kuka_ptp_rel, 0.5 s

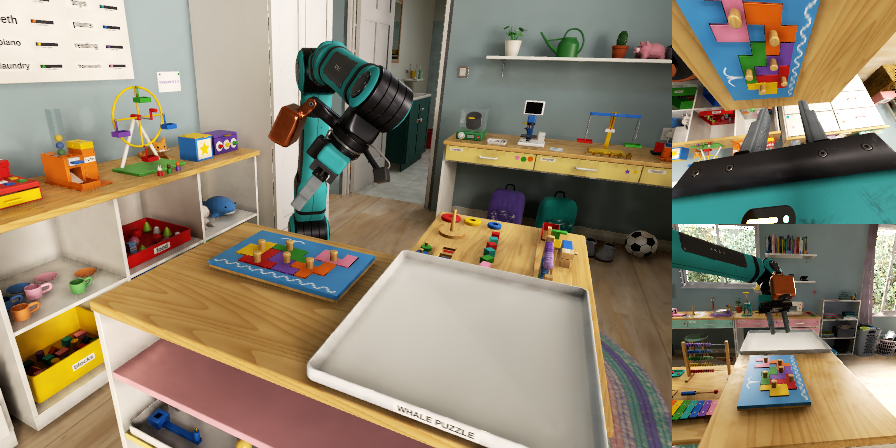R joints -124 15 83 -34 97 114, -218 645 158, 58 12 -81, -20 98 1, 40. Base. Camera -541 1312 400, 33 -87 -37, -93 -37 2

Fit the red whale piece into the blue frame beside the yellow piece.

END
